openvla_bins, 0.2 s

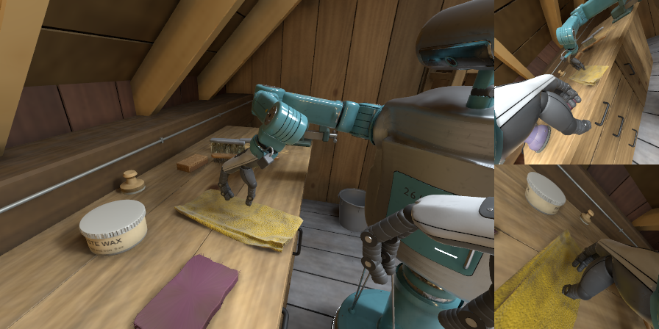R -22 83 557, 1 92 40, -86 -19 47, 42, tips 15 18 124, 21 75 125, 4 75 126. L 162 120 214, -10 85 52, 59 47 -65, 42, tips 15 -18 125, 21 -75 125, 4 -75 125. Camera 1205, -1 -92 -39

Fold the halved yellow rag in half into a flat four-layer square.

128 142 133 128 129 128 112 128 128 128 128 128 128 128 128 128 128 128 128 128 128 128 110 128 128 128 128 128 128 128 128 128
